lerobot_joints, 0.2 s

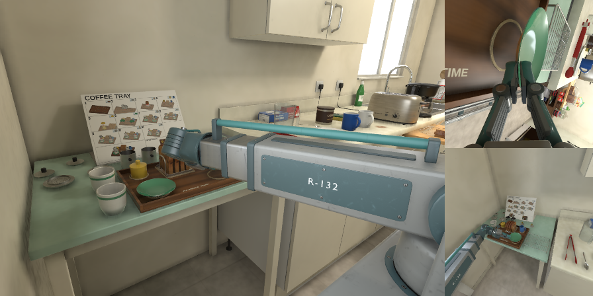R joints -18 86 47 47 -56 -78 -3, 671 6 70, 41 -72 -56, 28 -49 83, 3. Torso joints 616. Base. Camera 20 427 398, 77 -55 -33, -58 -82 1
{"j1.pos": -17.8, "j2.pos": 86.1, "j3.pos": 47.5, "j4.pos": 47.4, "j5.pos": -55.9, "j6.pos": -77.7, "j7.pos": -3.5, "grip.pos": 3, "t1.pos": 615.7, "forward.pos": 0.0, "left.pos": 0.0, "turn_left.pos": 0.0}

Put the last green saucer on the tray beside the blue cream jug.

{"j1.pos": -17.8, "j2.pos": 83.7, "j3.pos": 48.4, "j4.pos": 48.4, "j5.pos": -56.5, "j6.pos": -76.3, "j7.pos": -1.4, "grip.pos": 0, "t1.pos": 615.7, "forward.pos": 0.0, "left.pos": -0.1, "turn_left.pos": 0.0}
